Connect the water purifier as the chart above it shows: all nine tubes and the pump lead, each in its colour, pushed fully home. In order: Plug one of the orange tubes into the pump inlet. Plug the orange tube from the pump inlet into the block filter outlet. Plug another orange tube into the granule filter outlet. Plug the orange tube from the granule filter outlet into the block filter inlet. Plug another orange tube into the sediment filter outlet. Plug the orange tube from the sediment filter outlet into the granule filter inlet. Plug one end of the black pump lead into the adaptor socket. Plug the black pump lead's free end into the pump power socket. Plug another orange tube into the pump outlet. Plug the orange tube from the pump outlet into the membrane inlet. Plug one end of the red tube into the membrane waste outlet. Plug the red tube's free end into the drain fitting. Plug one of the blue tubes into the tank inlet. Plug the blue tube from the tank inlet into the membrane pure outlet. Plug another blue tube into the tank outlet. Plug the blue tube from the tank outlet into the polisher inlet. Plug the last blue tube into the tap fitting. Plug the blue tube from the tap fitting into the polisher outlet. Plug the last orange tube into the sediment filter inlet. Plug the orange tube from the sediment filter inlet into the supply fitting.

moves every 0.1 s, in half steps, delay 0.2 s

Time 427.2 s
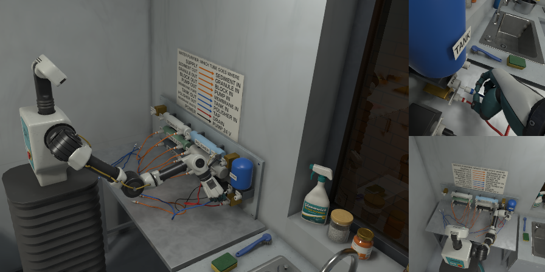C527 R533762610523589539555521419000t517537607i520553609m506545563r490543556l478542551e433730587

R505494505t502508496i502493496
Rt502509495i502492495
Rt502510495i502491494
Rt502511494i500490493
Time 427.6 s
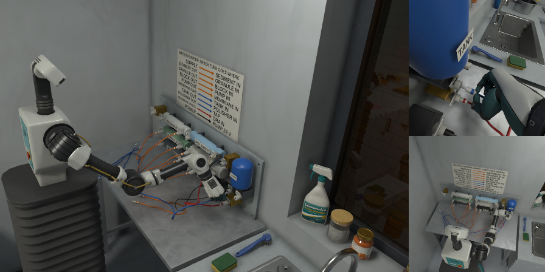C527 R534762610523590538555521419000t517537607i520553609m506545563r490543556l478542551e433729587

Rt502512494i501489493
Rt503512493
R503490507
hold
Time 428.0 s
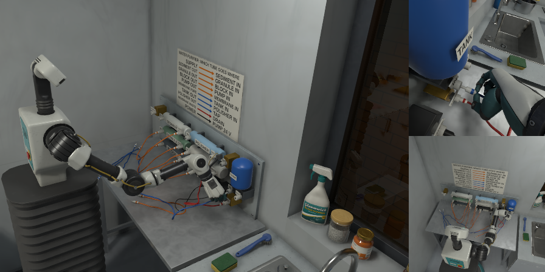C527 R534762610523589538555521419000t516537607i519553608m506545563r490543556l478542551e433729587

hold
hold
R496494499
R489494495
